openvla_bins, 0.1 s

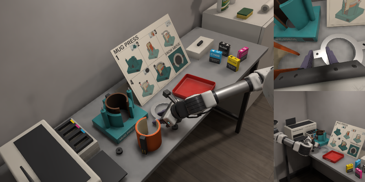R 93 121 1050, -54 32 78, 48 -64 60, 42. Base. Camera 816, -12 -74 -66

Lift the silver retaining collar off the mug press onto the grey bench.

128 128 128 128 128 128 133 128 128 128
